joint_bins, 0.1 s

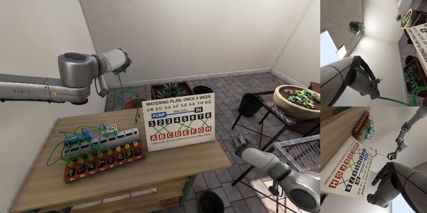R joints 52 88 -103 121 -95 -49 90, 503 -275 241, 98 3 -21, 2 97 23, 15, tips 15 29 134, 16 73 136, 7 47 80, -11 43 71. L joints 77 85 -84 134 5 -48 58, 649 242 453, 73 22 -64, -58 69 -43, 0, tips 18 -39 122, 19 -60 123, 7 -49 68, -11 -46 60. Torso joints 809. Base. Head 8 42. Camera 137 11 715, 74 10 -67, 13 -99 0

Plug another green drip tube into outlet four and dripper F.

128 128 128 128 128 128 128 37 128 128 128 128 128 128 128 128 128 128 128 128 137 125 119 130 133 119 116 0 128 128 128 128 128 128 128 128 128 128 128 128 128 128 128 128 128 128
